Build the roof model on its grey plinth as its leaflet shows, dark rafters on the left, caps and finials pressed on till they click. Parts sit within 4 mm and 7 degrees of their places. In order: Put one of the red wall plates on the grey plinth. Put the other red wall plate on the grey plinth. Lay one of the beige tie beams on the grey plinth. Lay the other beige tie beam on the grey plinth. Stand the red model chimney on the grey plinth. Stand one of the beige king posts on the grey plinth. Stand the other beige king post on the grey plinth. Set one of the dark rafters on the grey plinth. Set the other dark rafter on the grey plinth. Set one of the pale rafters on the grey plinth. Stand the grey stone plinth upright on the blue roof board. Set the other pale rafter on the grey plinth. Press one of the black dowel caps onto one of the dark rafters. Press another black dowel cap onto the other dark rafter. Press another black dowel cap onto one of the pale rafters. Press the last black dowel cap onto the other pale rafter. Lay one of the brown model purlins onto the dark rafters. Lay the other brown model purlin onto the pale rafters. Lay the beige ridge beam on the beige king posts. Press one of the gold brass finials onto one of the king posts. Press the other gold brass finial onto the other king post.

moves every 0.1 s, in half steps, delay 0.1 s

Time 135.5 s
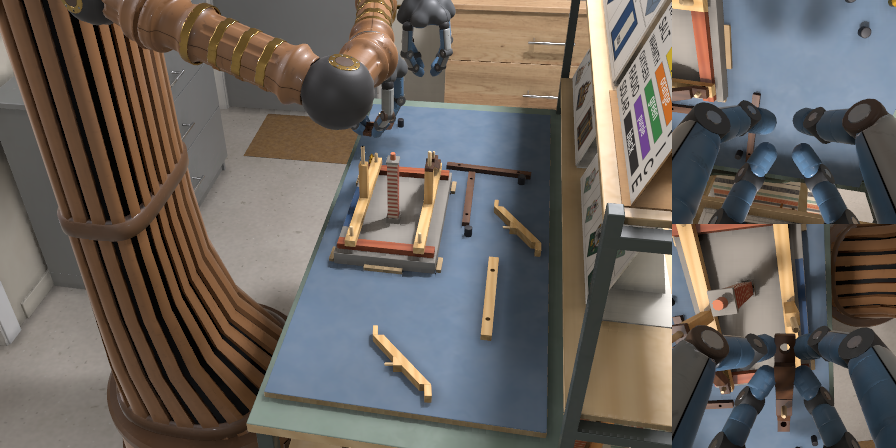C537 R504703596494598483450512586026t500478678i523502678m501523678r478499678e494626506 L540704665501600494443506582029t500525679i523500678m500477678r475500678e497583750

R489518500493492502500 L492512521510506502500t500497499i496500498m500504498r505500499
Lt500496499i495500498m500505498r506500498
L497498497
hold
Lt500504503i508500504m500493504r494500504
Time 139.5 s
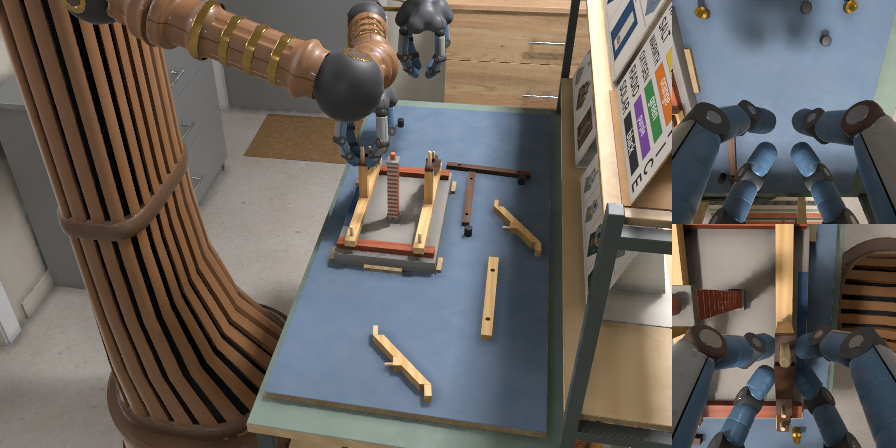C537 R501720595495597476445517582028t500477679i524502679m502524678r477498678e494634510 L539707669500600500446500584027t500524679i524500679m500477679r477500679e497583749

Rt500497500i503499500m499503500r496501500
hold
Rm500501500r499500500
Rt500499500r499500500
Rt500499500i501499500m499501500
hold
Rm499501501r499501501
hold
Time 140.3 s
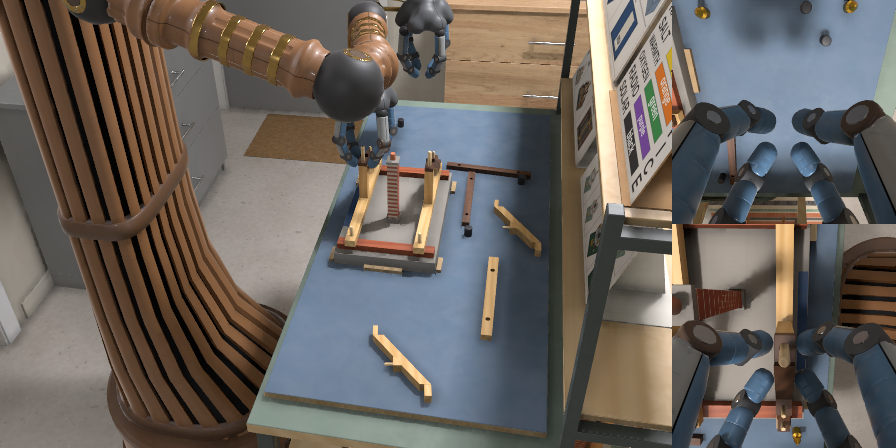C537 R501720595495597476446517582037t500472679i528500679m500528679r472500679e494634510 L539707669500600500446500584027t500524679i524500679m500477679r477500679e497583749

hold
R497470501
R499442497e508466496
R504424467502496501500e496448464
R509420431504490501500
R511436395505486504500
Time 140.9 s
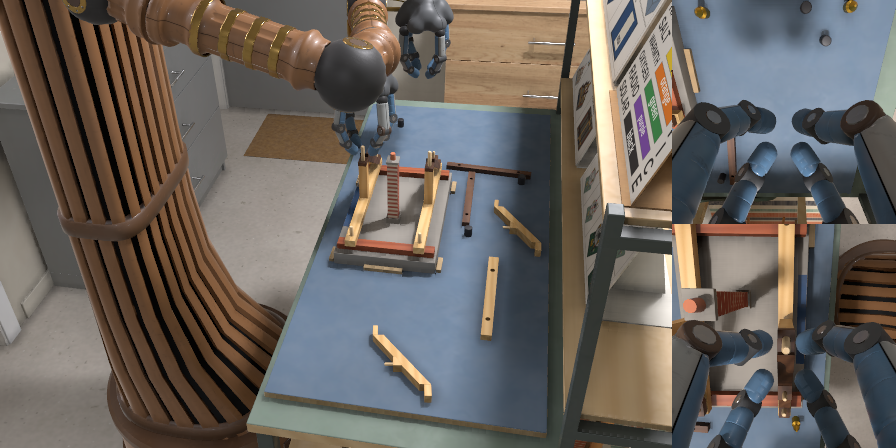C537 R503708591496597477444517581037t500472679i528500679m500529679r472500679e492624501 L539707670500600500446500584027t500524679i524500679m500477679r477500679e497583749

R515460373505484504500
R516476365505482504500e422468383
R514486366506482502500e413472390
R516492367507480503500e406474398
R514496366507478503500
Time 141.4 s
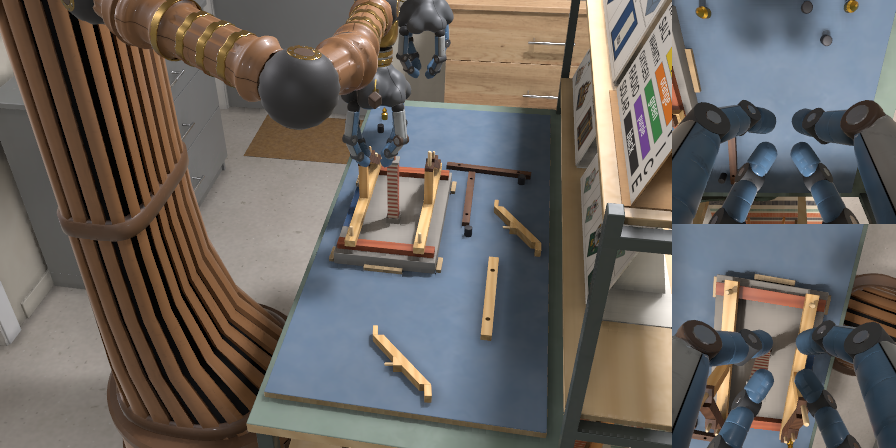C537 R507699557497598483431510571037t500472679i528500679m500529679r472500679e470616470 L539707669500600500446500584027t500524679i524500679m500477679r477500679e497583749

R514498364506478502500
R514498364506476502500
R516500365508476501500e403484440
R516502365508476501500e409486451
R515512369506476500500e419492461
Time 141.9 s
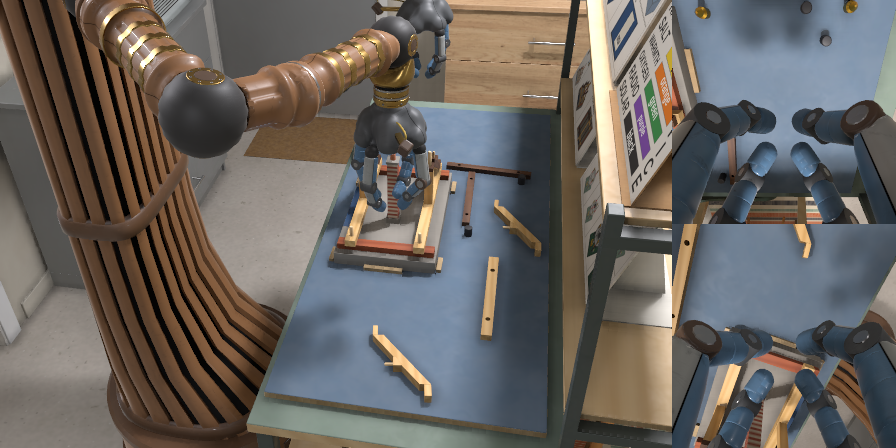C537 R512699521497599490416503555037t500472679i528500679m500529679r472500679e442611451 L539707669500600500446500584027t500524679i524500679m500477679r477500679e497583749

R515528373507478498500e430508471
R514550382507478498500e443526481
R513570392505478498500e456536488
R510588405503480497500e470546495
R507600417505482498500e480558501
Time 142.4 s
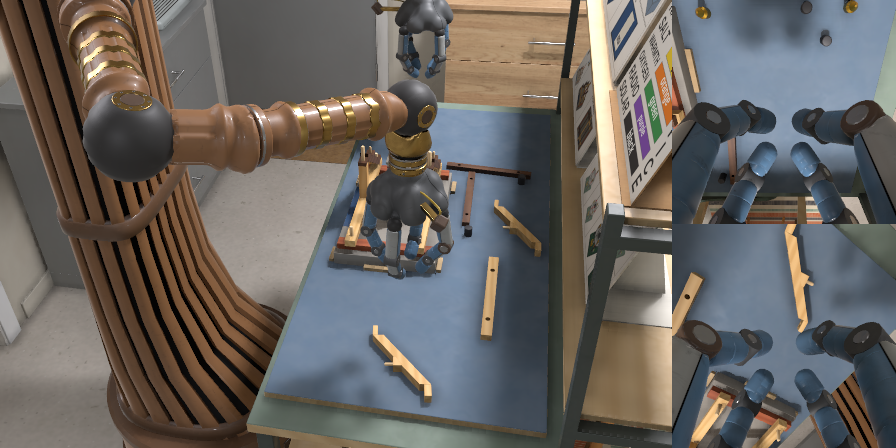C537 R517712488498600496407500536037t500472679i528500679m500528679r472500679e426618446 L539707669500600500446500584027t500524679i524500679m500477679r477500679e497583749

R507602430503482497500e493556506
R505596440501486496500
R504574456501490496500
R502548473501494498500
R502522488
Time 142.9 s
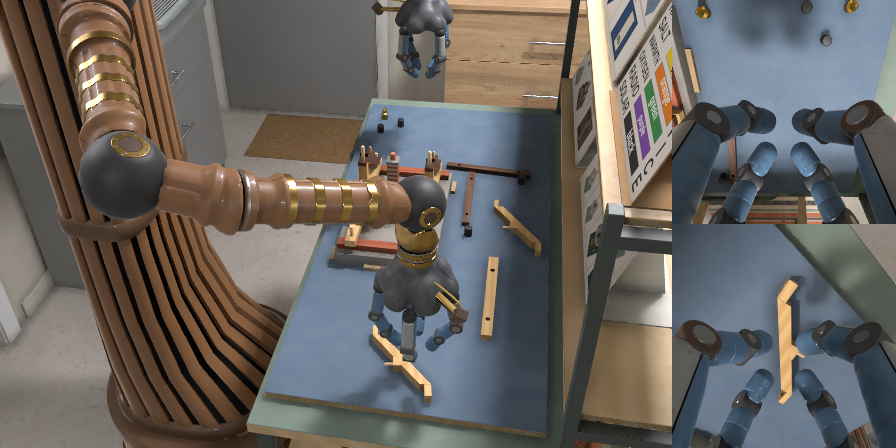C537 R519737471499600501403499523037t500472679i528500679m500528679r472500679e424630447 L539706669500600500446500584027t500524679i524500679m500477679r477500679e497583749

R500506500
hold
hold
hold
hold
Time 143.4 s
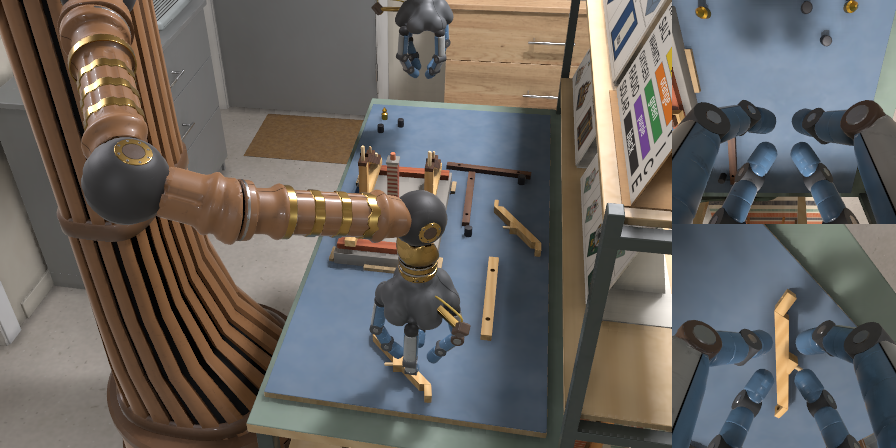C537 R519739471500600500403500523037t500472679i528500679m500528679r472500679e424631447 L539707669500600500446500584027t500524679i524500679m500477679r477500679e497583749

R501498503
hold
hold
hold
R499518504
R499540504
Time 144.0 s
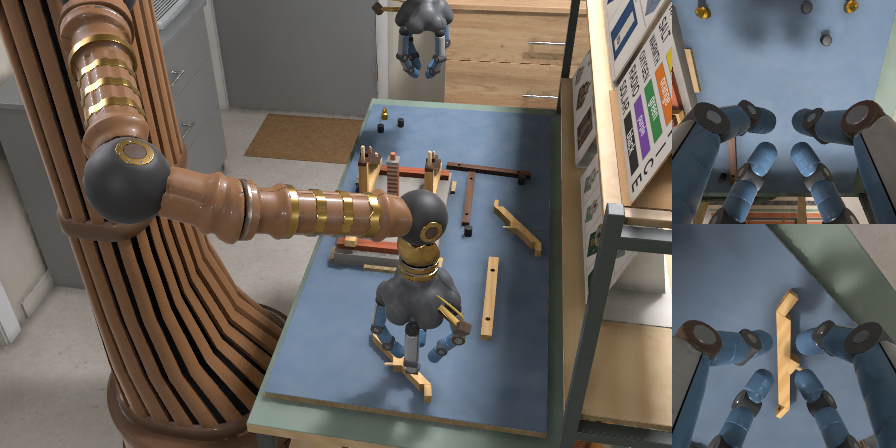C537 R520739471500600500403500523037t500472679i528500679m500528679r472500679e425632448 L539707669500600500446500584027t500524679i524500679m500477679r477500679e497583749

R497554503
R497556503e514530514
R497546503
R497530501
R497514501
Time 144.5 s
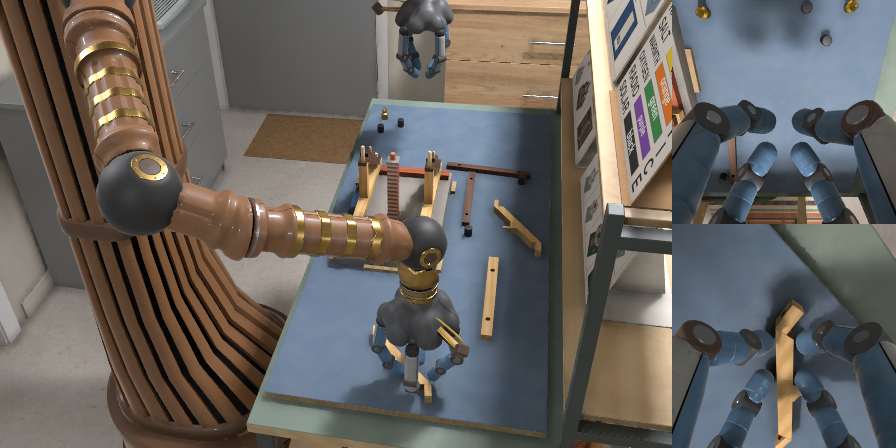C537 R520753471499600500403499523037t500472679i528500679m500528679r472500679e426639451 L539707669500600500446500584027t500524679i524500679m500477679r477500679e497583749

hold
Rt500502500i498500500m500497500r503500500
Rt500504500i495500500m500494500r505500500
Rt500504500r505500500
Rt500504500i495500500m500493499r506500500
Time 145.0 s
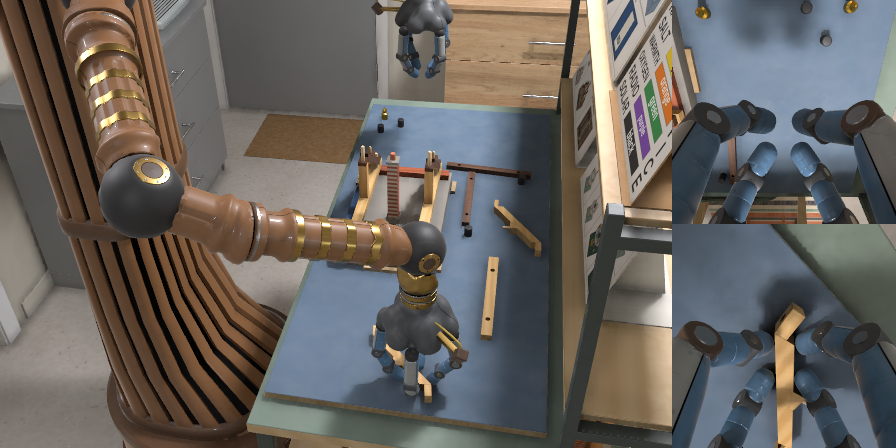C537 R519753471499600500403499523033t500475679i526500679m500527680r475500679e427639451 L539707669500600500446500584027t500524679i524500679m500477679r477500679e497583749

R500502500t500504500i495500500m500492499r506500500
Rt500500499i499499499m500497499r502500499
Rt500502498i494499496m499493496r506500496
Rt500505497i491499495m499489494r509500495
Rm499490495
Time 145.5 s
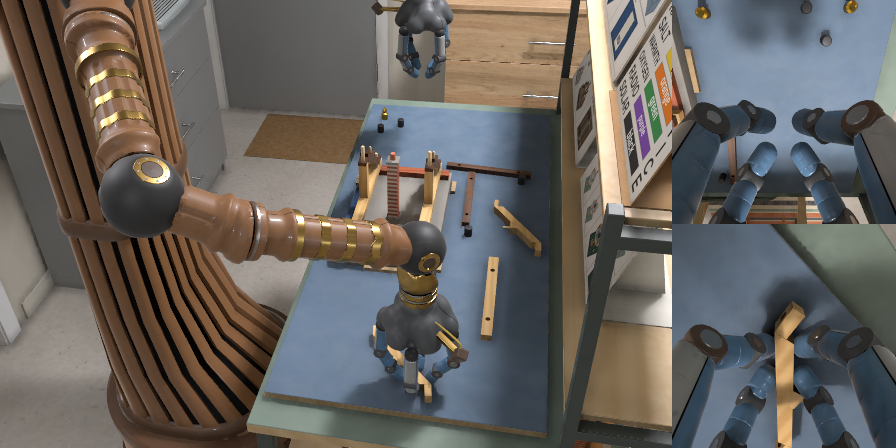C537 R519754472499600500403499523026t500477678i522501678m501522679r478499679e427640451 L539707669500600500446500584027t500524679i524500679m500477679r477500679e497583749

Ri493498497m498493497r507502497
Rr506504497
Ri495496497
hold
hold
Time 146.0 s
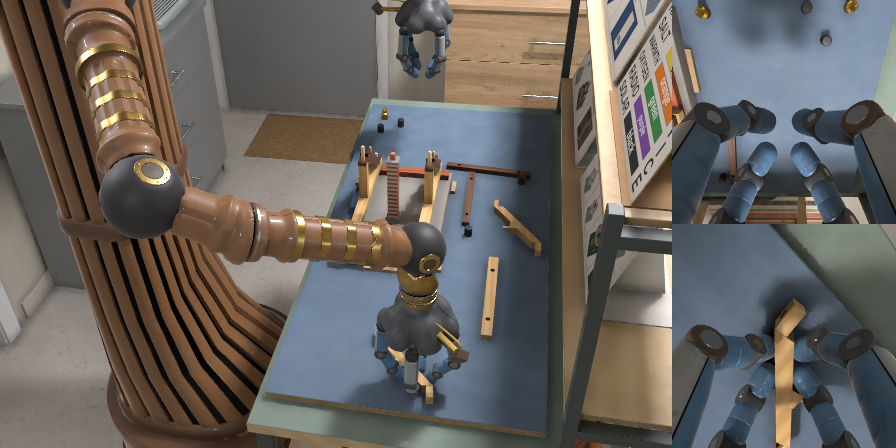C537 R519754471500600500403500523023t500478678i521502677m502521678r480498678e426640451 L539707669500600500446500584027t500524679i524500679m500477679r477500679e497583749

Ri495495498m496494497r506505497
R497486501 L498496489498506499500t500505500i505500500m500494500r494500500
R499462504 L497490467494514498500t500507500i507500500m500492500r492500500
R500434513502508501500t500505498i494494498m495494497r506506497 L495482438489526494500
R500410530507522503500e500462489 L496474413486540491500e523508479
R498402546513538505500e504464491 L495470400483552487500e527508474
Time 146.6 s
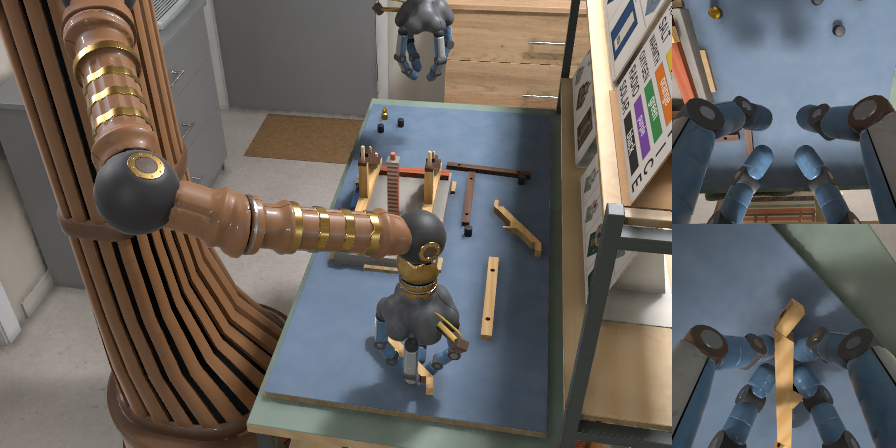C537 R520744474500600501404499527023t500478678i521501678m502521678r480498678e425633448 L539704659502600494460506591041t500530679i530500679m500470679r470500679e500584746

R498404557516552508500e506474496 L496472398480558484500e524512477
R500412562518560513500e513484500 L495474404479558482500e520518482
R500420564520560516500e516490502 L496474409481558478500e518520485
R500426564519560518500e516492504 L496476413481558476500e516520485
R499428559518560520500e518492504 L497476418482556474500e517518483
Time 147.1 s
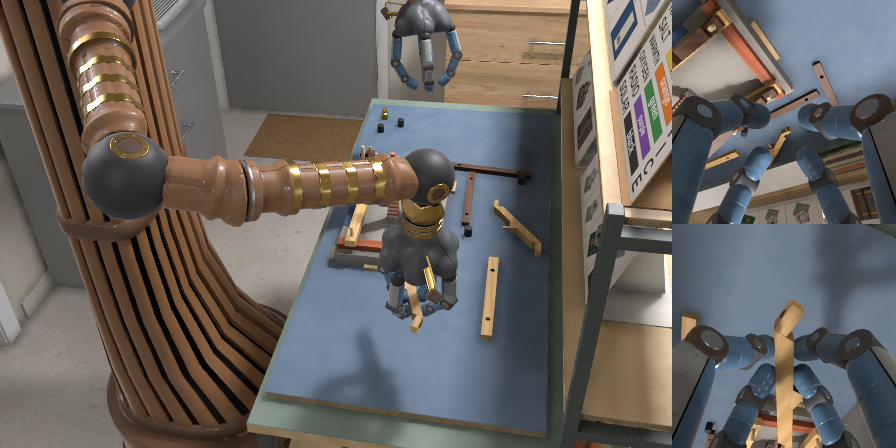C537 R519720489495598517430484569023t500478678i521502678m502521678r480499678e425628447 L539697631510596475515524596042t500531679i530500679m500469679r469500679e506587741

R500428558518560522500i494494497m494494497r506506497e518492504 L494476419483556470500
R499428559517558523500e520488503 L493478421484554468500
R498426561515558527500 L495480421485554465500
R500424564515556529500 L497478422486552463500
R499422566513552528500e526478505 L495478421487550461500
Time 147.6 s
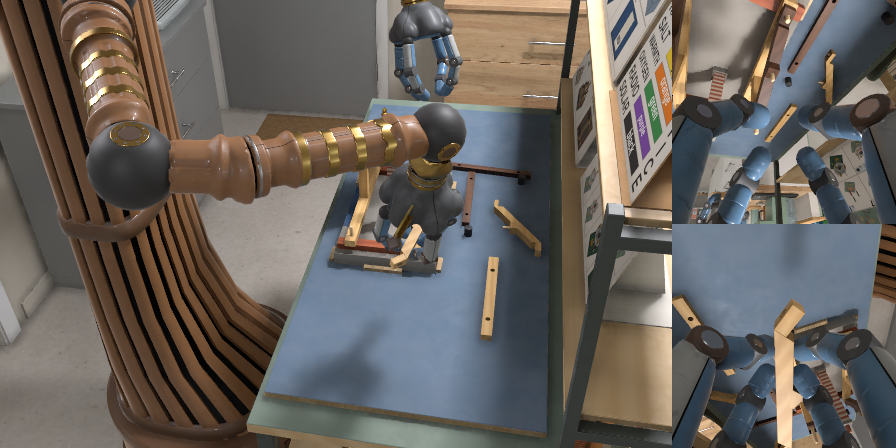C537 R519700506489593535482463591023t500478678i521502678m502521678r480499678e429624447 L538691608518587455567522570042t500531679i531500679m500469679r469500679e511591735

R499422566512548526500e526474505 L495480421488550459500
R498432557511538523500e524476505 L495480421488548457500
R498450544509524516500 L496480419491546456500
R498470527505512508500 L496478415492544452500
L496476413491542450500
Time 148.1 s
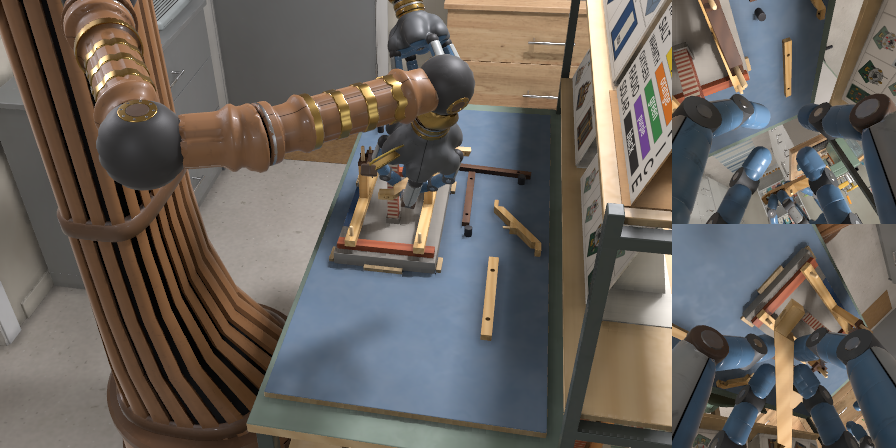C537 R519683520486587547522457588023t500478678i521502678m502521678r480499678e432617448 L538685585525574438595494531042t500531679i531500679m500469679r469500679e518597725

L496478409491540450500
R497498501502500501500 L496476402492538448500
L497474401494534449500
L496476402495528451500
L497478416496522460500
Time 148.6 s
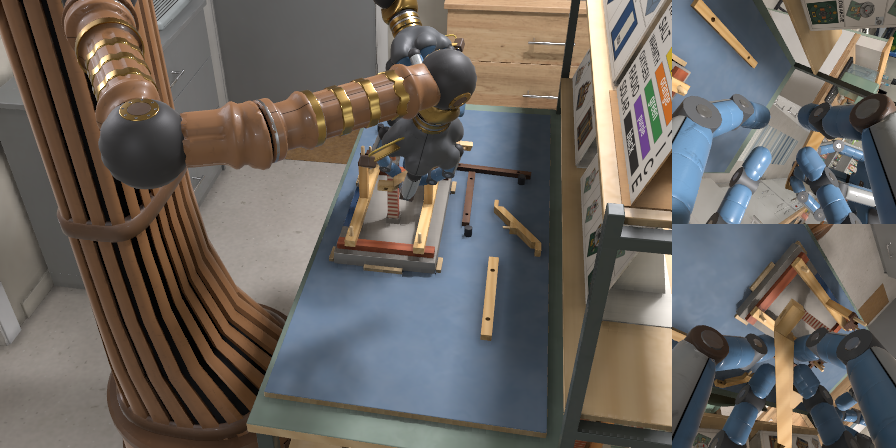C537 R519683521485587548523456587023t500478678i521502678m502521678r480499678e432618448 L538678558530557424587451498042t500531679i531500679m500469679r469500679e526606708

L498484442495514474500
R499498504 L499488468497506486500
L499494491498502493500
hold
hold
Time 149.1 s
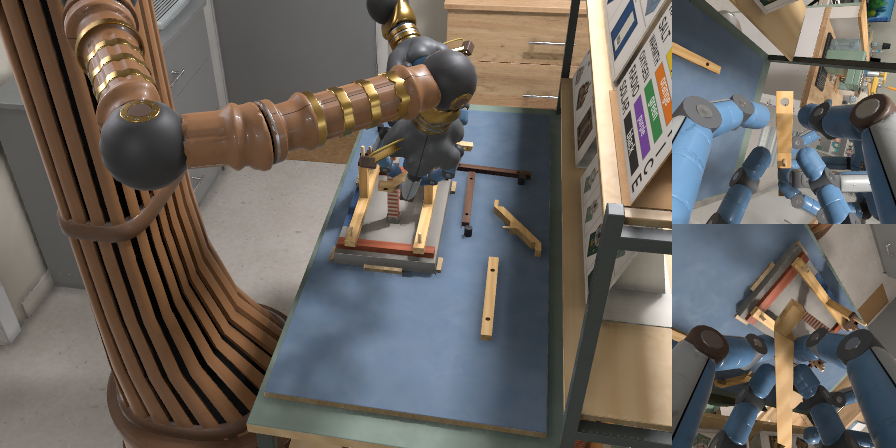C537 R519683521485587548523456587023t500478678i521502678m502521678r480499678e433618448 L538675546532550420576436491042t500531679i531500679m500469679r469500679e529609701

hold
hold
hold
L499500504
hold
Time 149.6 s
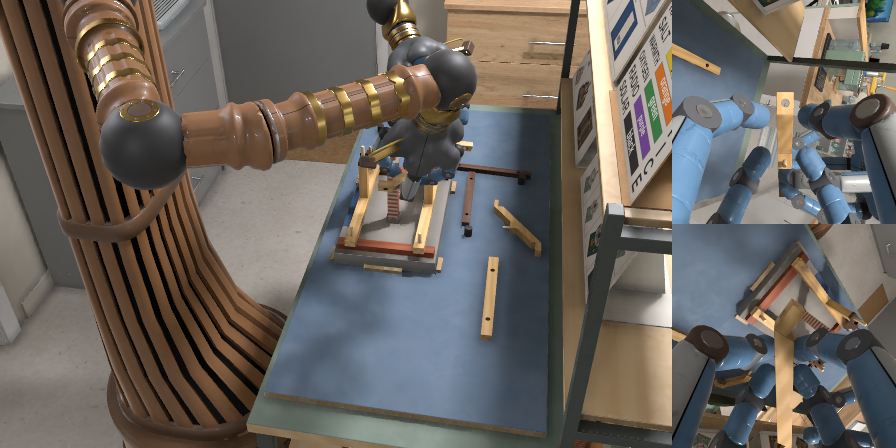C537 R519683521485587548523456587023t500478678i521502678m502521678r480499678e432618448 L538675546532550420577436491042t500531679i531500679m500469679r469500679e529609701

L498498506
hold
hold
L507510481498498499500
L515520461499498497500
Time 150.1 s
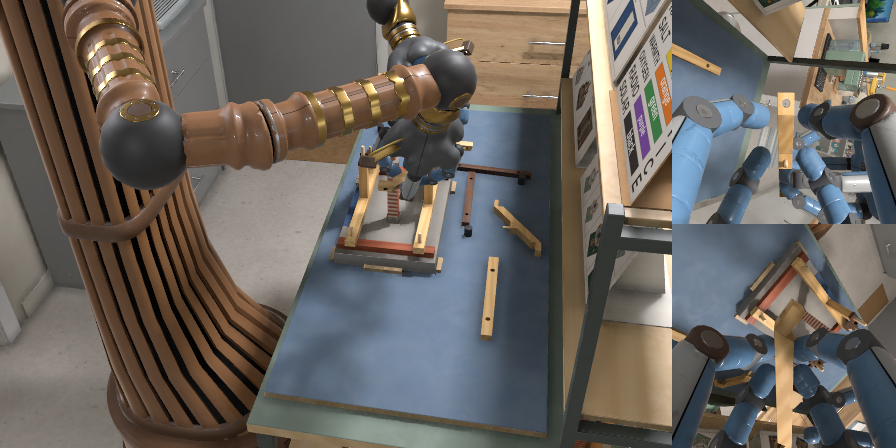C537 R519683521485587548523456587023t500478678i521502678m502521678r480499678e432618448 L538675546533550420576436491042t500531679i531500679m500469679r469500679e529611700

Rt501505497 L515524459
L512518468
L506508485
L500500500
hold
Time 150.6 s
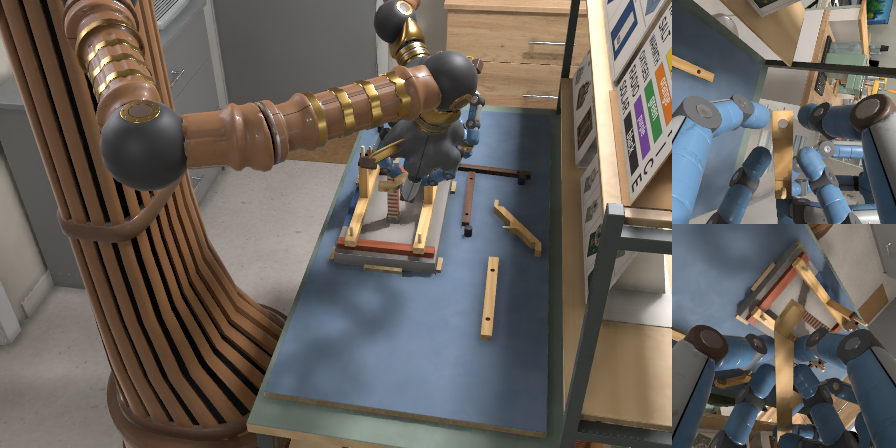C537 R519683520485587548523456587023t500478678i521502678m501521678r480499678e433618448 L542680537534550420576436492042t500531679i531500679m500469679r469500679e530615693

Lt500495500i495500500m500505500r505500500
hold
Lt500495500i495500500m500505500r505500500
Lt500495500i494500500m500506500r505500500
Lt500495500i494500500m500506500r505500500
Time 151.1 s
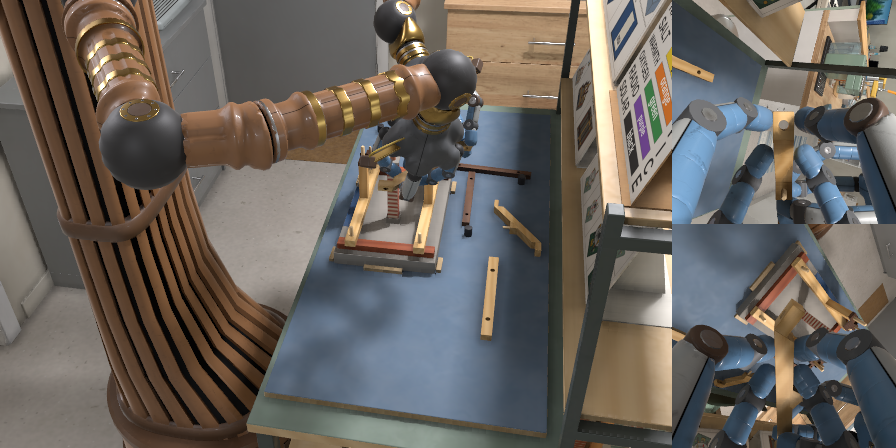C537 R519683521485587548523456587023t500478678i521502678m502521678r480499678e432618448 L542680537534550420576435492033t500526679i526500679m500473679r473500679e530615693

Lt500499500i499500500m500503500r505500500
Lt500498498i496501497m499504497r503500498
Lt500495497i491501495m499508495r507500496
Lt500493496i489501494m499510494r508499495
Li491502496m499508496
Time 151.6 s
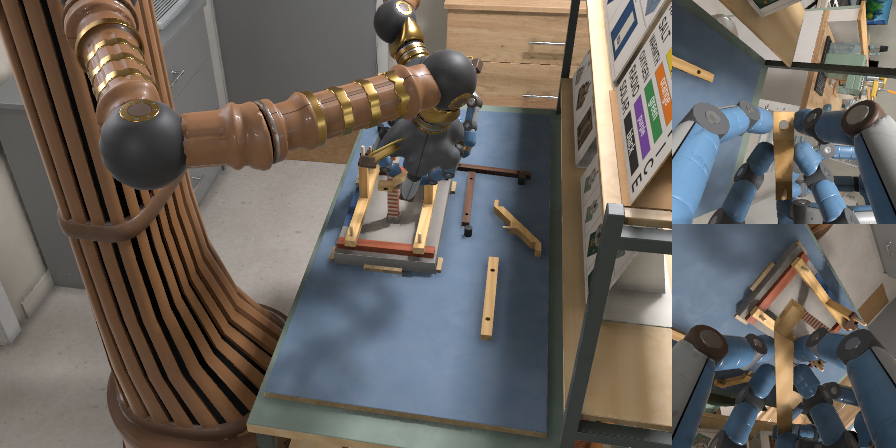C537 R519683521485587548523456587023t500478678i521502678m501521678r480499678e432618448 L542680537534550420576435492028t500524679i524499679m501477679r477501679e530615693

Lm497507497r506497497
Lt500495498i493504497
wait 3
Li492505496m496507497r506496497
L497498503
hold
hold
Rt501504498i496496498m496495498r504504498 Li492506496m495506497
Rt500501499i498498499m498498499r501502499
Rt500499500i501500500m500501500r499500500
Rt500499500i501500500r499500500
Rt500498500i502500500m499502500r498501500 Lm494506497r506495497
Rt500498500i502499500m499503500r497501500
Rt500494500i507499500m499507500r492501500
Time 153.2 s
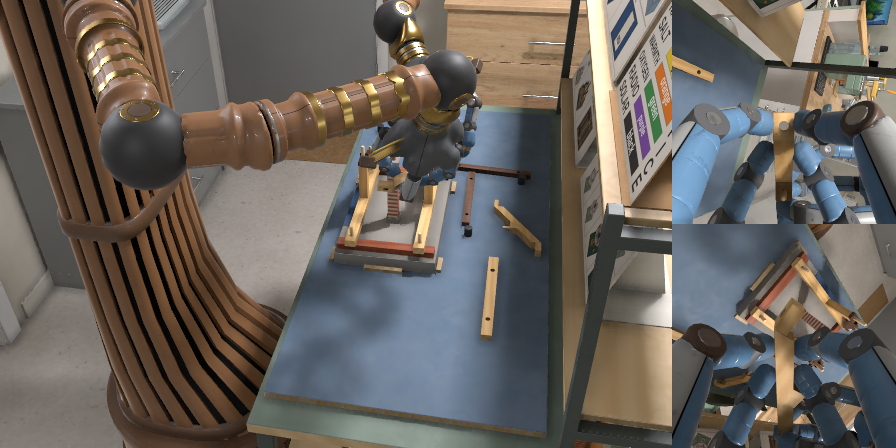C537 R519683521485587548523456587028t500476678i523502678m502523678r478498678e432618448 L542680537534550420576435492025t500523678i522499678m502478678r478501678e530615693

Rt500493500i507498500m498508500r492501500 L499496504
Rt500495501r493501501
Ri503499501m499503501
R497494501 L498500506502498501500
R502476490 L495506519508494507500
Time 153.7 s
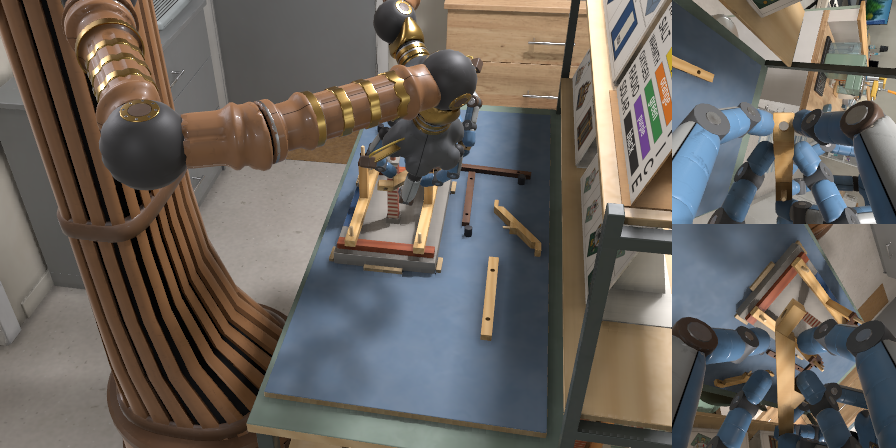C537 R519683521485587548523456587042t500469679i530500679m500531679r470500679e432618448 L542680537534550420576435492025t500523678i522499678m501478678r478501678e530614693

R500460472498502499500t500503500i498500500m500497500r502500500 L491514535517488517500
R479470447490512505500t500505500i495500500m500494500r505500500e476464489 L487520546526480527500
R456494428478526507500t500505500i495500500e451456482 L485524550535472532500
R442524431469538508500t500505500i495500500m500495500r505500500e441454480 L487526551542466535500
R438548443463548507500t500503499i496500498m500496498r504500498e446460484 L488524549544462536500t501494497i493506497r506494497
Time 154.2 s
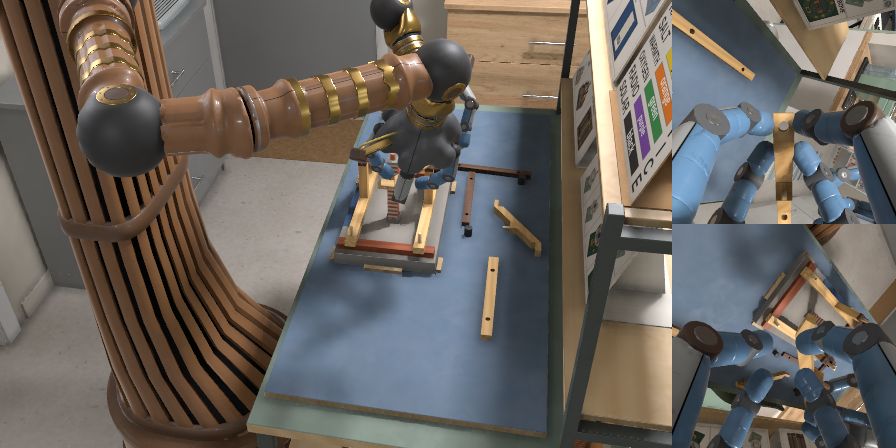C537 R516678509487590542533464587034t500474679i527500679m500527679r473500679e425610445 L540685547534569436587452494025t500523678i522499678m501478678r478501678e531598688

R439558452459554506500t500506497i492500496m500491496r508500496e452462491 L491522548546458532500
R443558457461554502500t500501500i499500500m500499500r501500500e458462493 L491524546547458528500
R443560459464552499500t500499501 L491528548546456526500
R443556459467548498500 L491526546547456524500
R452542467475534497500 L489528545549454518500
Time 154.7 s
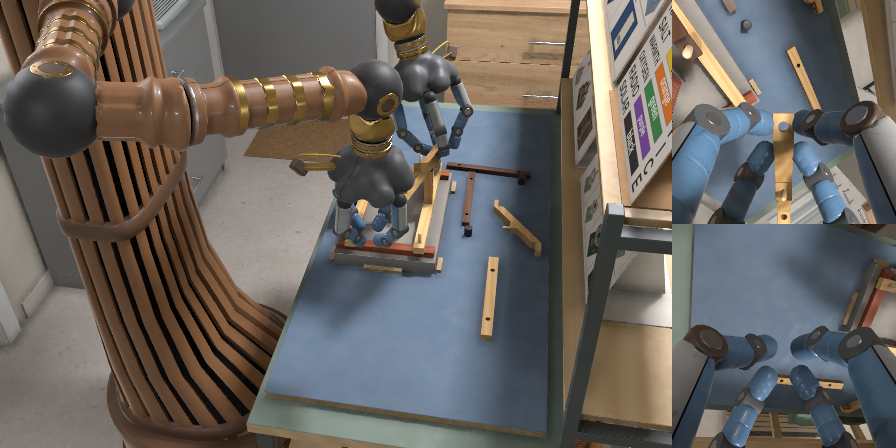C537 R498695492498600510576496565026t500477679i523500678m500522678r477500678e408600441 L537694562525596486596478519025t500523678i522499678m501478678r478501678e530581664

R466530477486520497500 L487534546550454515500e493522404
R483514489493510497500 L488536549547458511500e491530409
L491538548542462507500e492538420
R499498504 L492538540533472504500e494540442
L494534528521484501500e495536456
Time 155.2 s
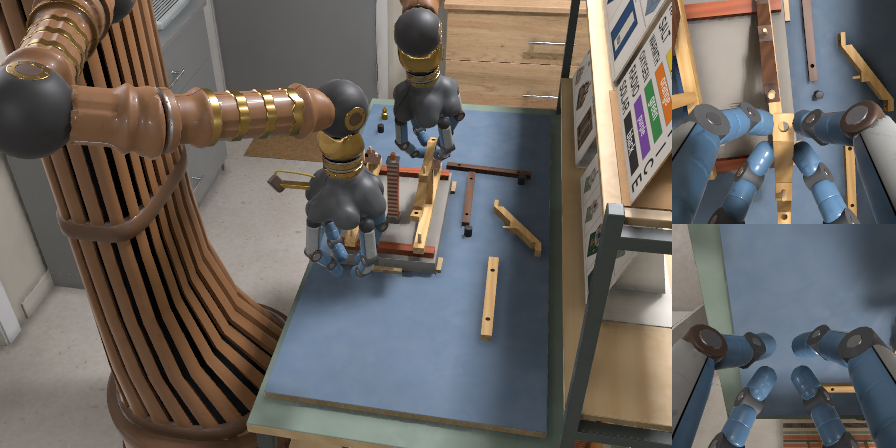C537 R493701487500600500584500554027t500476679i523500679m500523679r477500678e404600441 L534703575510594532586475545025t500522678i522499678m501478678r478501678e529588644

L496520516
hold
hold
L497498501500500500500
hold
